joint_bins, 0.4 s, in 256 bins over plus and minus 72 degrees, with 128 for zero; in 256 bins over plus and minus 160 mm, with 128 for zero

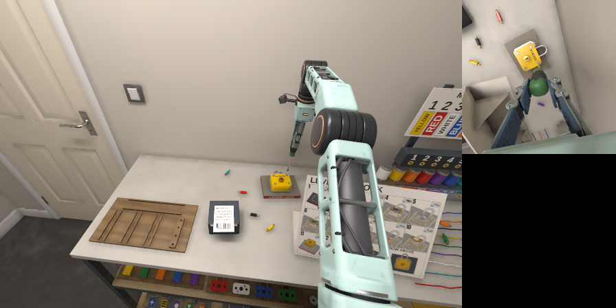R joints 4 60 4 35 -4 81 -88, 729 -28 274, 7 0 -100, 100 -5 7, 31. Torso joints 446. Base. Camera 5 146 773, 77 10 -63, 13 -99 0

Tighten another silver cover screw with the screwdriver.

130 127 134 135 123 122 88 0 128 128 128 128
